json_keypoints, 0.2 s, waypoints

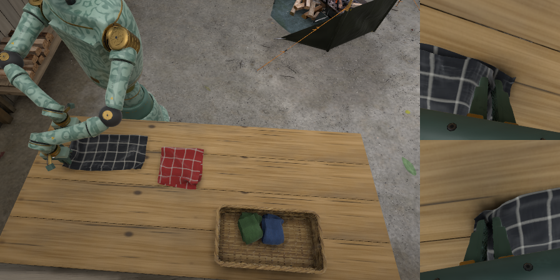R 429 83 829, 1 -1 -100, -55 84 -1, 10. L 561 165 830, 0 0 -100, 53 -85 0, 8. Base. Camera 597 979 1900, -41 -24 -88, -52 85 1
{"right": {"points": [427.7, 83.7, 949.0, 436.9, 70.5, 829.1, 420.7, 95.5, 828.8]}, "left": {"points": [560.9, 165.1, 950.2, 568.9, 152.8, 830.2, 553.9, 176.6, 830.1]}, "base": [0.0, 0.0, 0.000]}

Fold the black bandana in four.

{"right": {"points": [430.6, 79.4, 934.5, 438.5, 68.2, 814.6, 424.9, 89.2, 814.3]}, "left": {"points": [563.6, 159.7, 935.6, 570.8, 148.9, 815.6, 557.5, 170.0, 815.5]}}
